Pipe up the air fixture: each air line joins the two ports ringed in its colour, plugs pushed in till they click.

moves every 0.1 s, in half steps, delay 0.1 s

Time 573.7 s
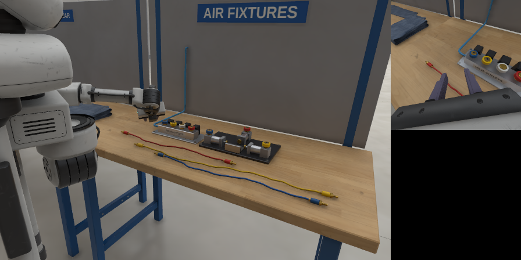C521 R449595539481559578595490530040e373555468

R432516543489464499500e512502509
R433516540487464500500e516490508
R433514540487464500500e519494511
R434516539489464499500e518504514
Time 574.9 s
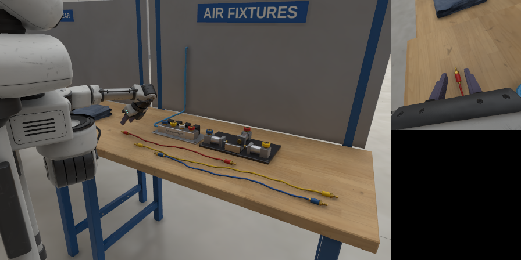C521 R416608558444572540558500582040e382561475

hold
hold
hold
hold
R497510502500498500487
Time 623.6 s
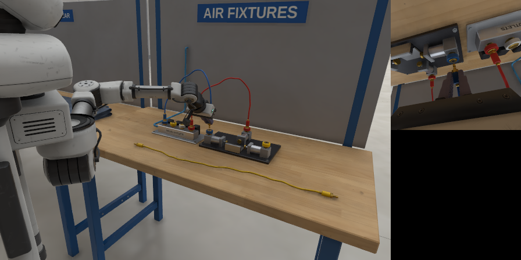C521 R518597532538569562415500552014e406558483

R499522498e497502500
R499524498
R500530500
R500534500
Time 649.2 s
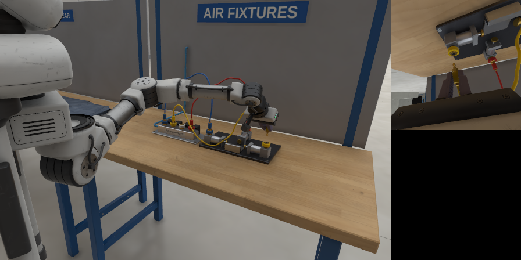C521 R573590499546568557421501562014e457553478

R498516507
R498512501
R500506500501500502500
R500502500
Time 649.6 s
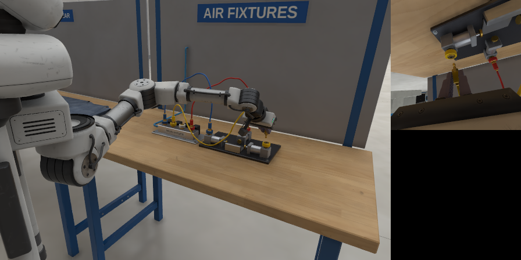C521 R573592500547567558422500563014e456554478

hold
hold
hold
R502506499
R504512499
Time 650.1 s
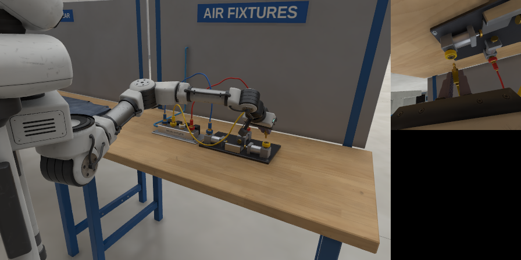C521 R573592500547567558422499563014e456554478

R506518498
R504520499
R502522499
R500522500
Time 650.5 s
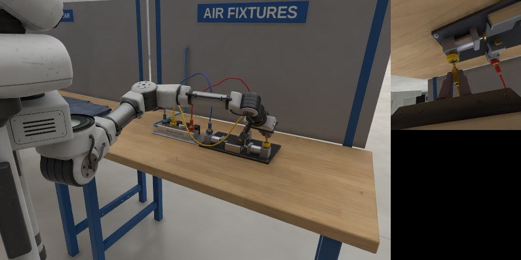C521 R574597499546567558422499563014e457557479

R500522500e501506502
R500526500e501506502
R500534500e500512503
R500538500e500514503
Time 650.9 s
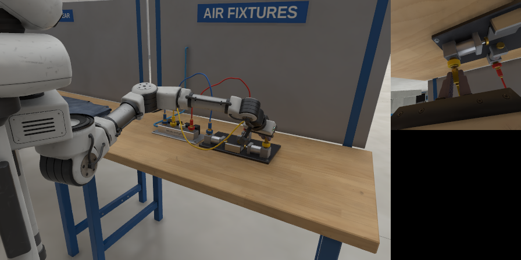C521 R574600499547565559422500563014e458558479

R500544500
R500546500
R498542501494500505500
R498540501
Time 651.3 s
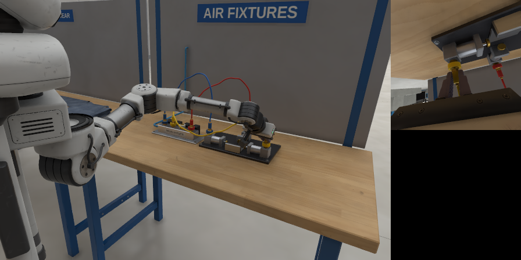C521 R574601499549563560422500563014e457559479

R498526501
R500512500
R500502500
R500494500
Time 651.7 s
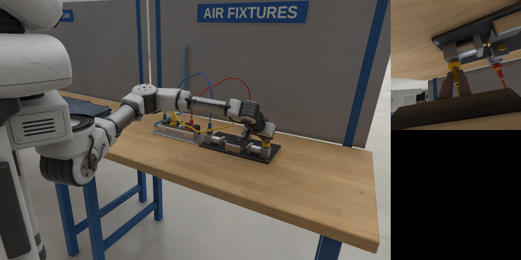C521 R574601499547565559422500563014e457559479

R500492500
hold
hold
hold
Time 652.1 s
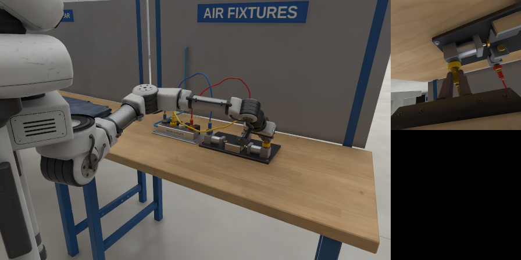C521 R574601499546567558422500563014e458559479

hold
R500492500500500500526
hold
hold
hold
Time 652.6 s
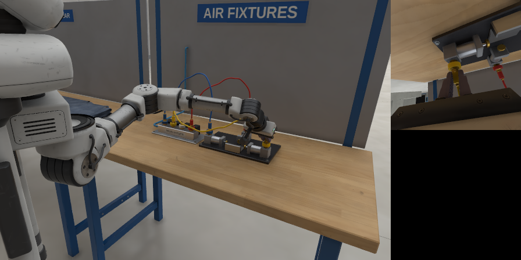C521 R574601499546567558422500563014e458559479

hold
R497504500500500500500
hold
hold
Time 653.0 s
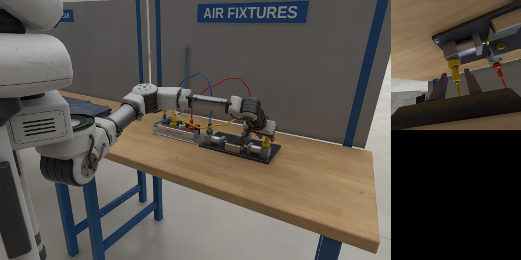C521 R574600499547567558422500563040e458558479

R499500498
R495498494
R489492486e492486499
R480486475e484478500
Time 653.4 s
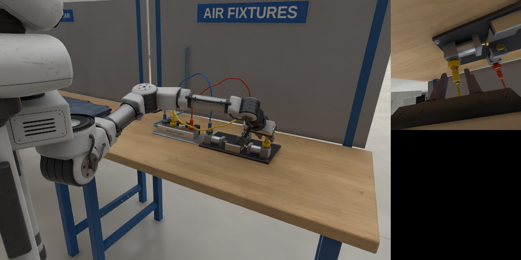C521 R573599498547567558422500563040e457557479

R474478464
R473468453
R474460441
R480452432e496482495
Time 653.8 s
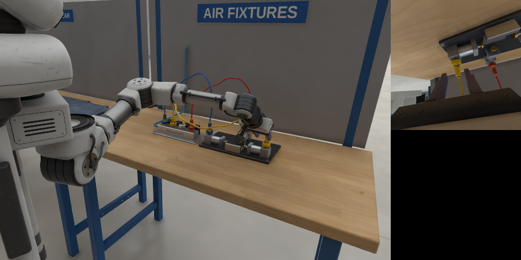C521 R567593488547567558422500563040e453552479

R483448430e506492495
R488452436e509490493
R491460446e515496493
R495470461e515504496
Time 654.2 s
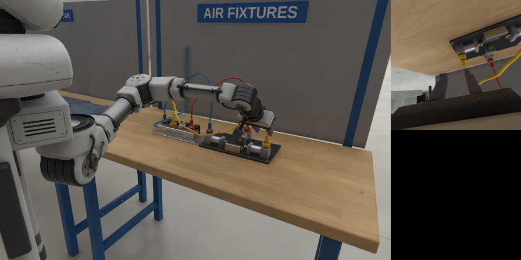C521 R565584476547567558422500563040e454550478

R497482477e512508499
R499492488e506508501
hold
hold
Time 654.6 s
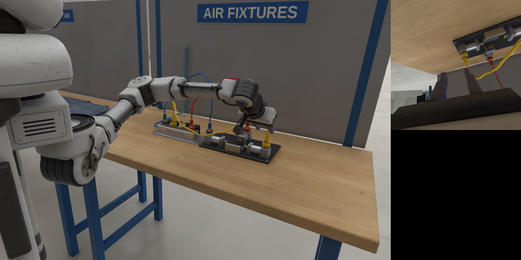C521 R564580471547567558422500563040e456552478

hold
hold
hold
hold
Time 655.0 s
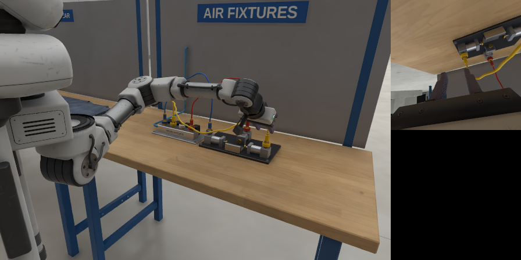C521 R564580471547567558422500563040e456552477

hold
hold
hold
hold
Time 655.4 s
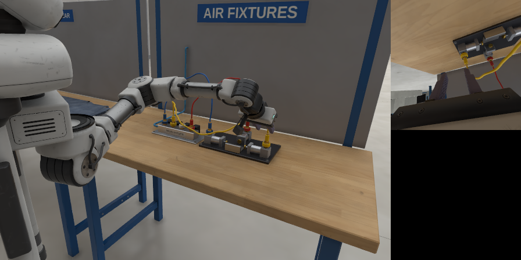C521 R564580471547567558422500563040e456552477

hold
hold
hold
hold
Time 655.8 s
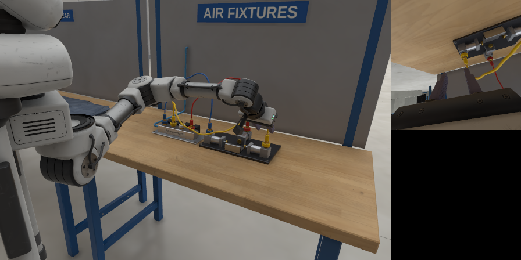C521 R564580471547567558422500563040e456552477

hold
hold
hold
hold
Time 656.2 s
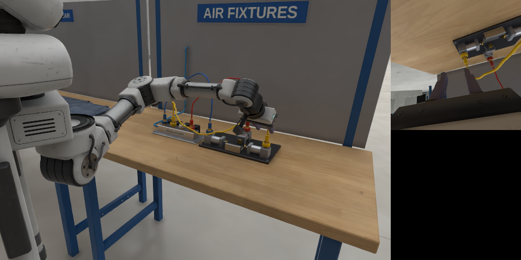C521 R564580471547567558422500563040e456552477

done
